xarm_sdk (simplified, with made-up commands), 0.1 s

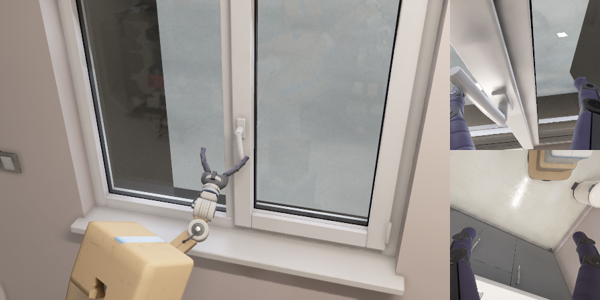R 359 -282 1360, 0 0 -100, 0 100 0, 126, tips 0 -74 146, 0 74 147. L 315 815 1465, 38 85 36, -92 38 8, 126, tips 0 74 146, 0 -84 141. Camera 143 -685 2342, 10 86 -50, 99 -13 -3
right.set_servo_cartesian([358.7, -282.4, 1359.8, 179.9, -0.2, -180.0])
right.set_gripper_position(850)
right.move_thumb(0.0, -74.4, 146.1)
right.move_index(0.0, 73.6, 146.7)
left.set_servo_cartesian([315.1, 814.7, 1464.8, 12.3, 68.2, 79.2])
left.set_gripper_position(850)
left.move_thumb(0.0, 74.2, 146.0)
left.move_index(0.0, -84.4, 141.4)

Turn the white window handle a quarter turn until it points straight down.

right.set_servo_cartesian([358.2, -281.6, 1360.0, 180.0, -0.1, -180.0])
left.set_servo_cartesian([302.3, 824.1, 1461.3, 16.3, 68.0, 84.5])
left.set_gripper_position(844)
left.move_thumb(0.0, 74.2, 145.6)
left.move_index(0.0, -52.3, 152.5)
